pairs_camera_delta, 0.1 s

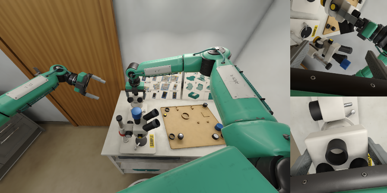R -63 7 676, 0 71 71, 100 1 -2, 98. L -269 -38 576, 86 39 32, 50 -78 -38, 110. Base. Camera 690, 0 -73 -68

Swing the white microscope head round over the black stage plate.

R: position x=+0 y=+0 z=+0 grip=+12 | L: position x=+0 y=+0 z=-1 rotation rx=+0.0 ry=+0.0 rz=+0.0 | base forward=+0 left=+0 turn_left=+0.0
